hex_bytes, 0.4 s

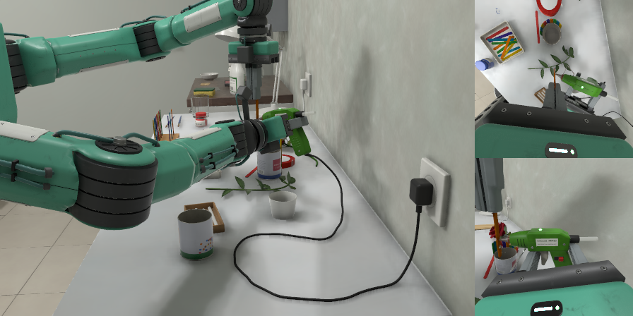R 116 256 1041, 69 3 72, 68 -37 -63, 55. L 33 191 1094, 0 100 0, 83 0 -56, 1. Base. Camera 438, -1 30 95, 100 4 0

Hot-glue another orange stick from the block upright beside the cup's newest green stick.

8008008008008008007F88058048D0800800800FFF800800800
